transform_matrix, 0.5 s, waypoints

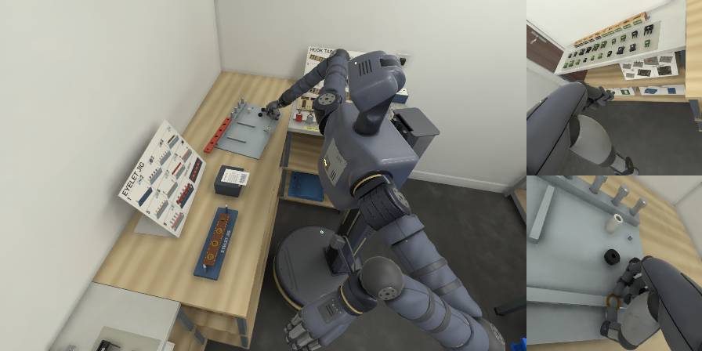R 174 -705 11, 0 0 -100, 59 -81 0, 9, tips 18 29 107, 18 63 108, 7 43 71, -10 41 63, -21 39 57. L 327 442 316, 0 0 -100, -97 -26 0, 96, tips 15 12 123, 21 -106 124, 4 -106 125, -13 -107 122, -28 -104 102. Base. Camera 475 560 990, -13 -64 -76, -98 17 2
right matrix: 0.807 0.591 0.000 0.174 0.591 -0.807 0.000 -0.705 -0.001 0.000 -1.000 0.011; gripper: 0.009; thumb: 0.018 0.029 0.107; index: 0.018 0.063 0.108; middle: 0.007 0.043 0.071; ring: -0.010 0.041 0.063; little: -0.021 0.039 0.057
left matrix: 0.257 -0.966 -0.002 0.327 -0.967 -0.257 0.001 0.442 -0.001 0.001 -1.000 0.316; gripper: 0.096; thumb: 0.015 0.012 0.123; index: 0.021 -0.106 0.124; middle: 0.004 -0.106 0.125; ring: -0.013 -0.107 0.122; little: -0.028 -0.104 0.102
base: 0.000 0.000 0.000

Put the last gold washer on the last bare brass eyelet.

right matrix: 0.807 0.590 -0.001 0.173 0.590 -0.807 0.000 -0.706 -0.001 0.000 -1.000 0.015; gripper: 0.005; thumb: 0.018 0.031 0.106; index: 0.019 0.059 0.107; middle: 0.007 0.043 0.069; ring: -0.010 0.042 0.061; little: -0.021 0.040 0.056
left matrix: 0.257 -0.967 -0.002 0.327 -0.967 -0.257 0.001 0.442 -0.001 0.001 -1.000 0.316
